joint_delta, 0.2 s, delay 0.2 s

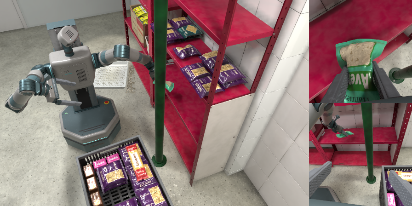R joints 103 19 -48 64 -58 97 -18, 616 -11 538, -16 78 -60, 97 2 -23, 128. L joints 129 7 109 136 117 45 -100, 332 652 152, 25 44 -86, 87 -49 0, 48. Torso joints 388. Camera 1693 59 1499, -64 24 -73, 36 93 -1

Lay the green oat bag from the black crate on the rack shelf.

R501500500499500501500500 L419545515458641444587499
